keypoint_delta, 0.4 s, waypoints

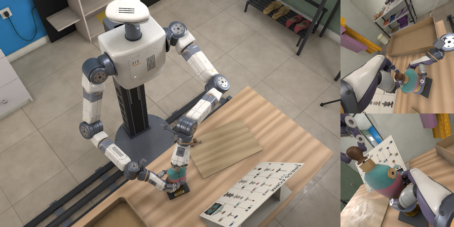R 25 1517 589, 86 34 39, 42 -1 -91, 51, tips 17 13 124, 21 78 125, 4 80 125, -12 79 122, -27 76 109. L 28 1367 595, 1 100 1, 28 -1 96, 12, tips 15 -27 124, 15 -65 126, 7 -45 63, -10 -42 56, -22 -42 51. Base. Camera 1673, 0 84 54, 100 0 0

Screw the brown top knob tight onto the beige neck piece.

R500506500506501487494503514t496537490i499481497m500487498r500495500l500498500 L500501500505501480490500519t502478493i504523492m500501500r500500500l501500500 B500500500
